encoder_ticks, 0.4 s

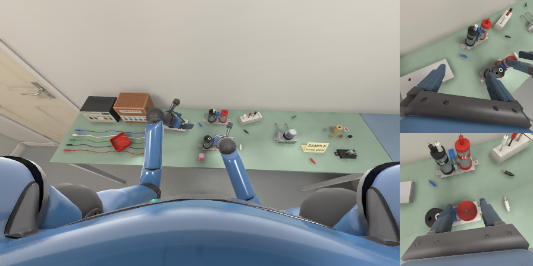R joints -21 -10 119 -17 -74 -154, 487 -125 118, 62 -6 -78, -9 -100 0, 62. L joints -3 7 116 25 -90 146, 548 92 198, 46 -46 -76, -71 -71 0, 94. Torso joints 803. Base. Camera 97 1 832, 51 1 -86, 2 -100 0
1809,1936,3401,1857,1207,292,62,2010,2123,3364,2337,1023,3707,94,803,0,0,2048

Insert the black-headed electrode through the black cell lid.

1921,2001,3379,1896,1185,224,34,2009,2124,3363,2337,1024,3707,94,803,0,0,2048
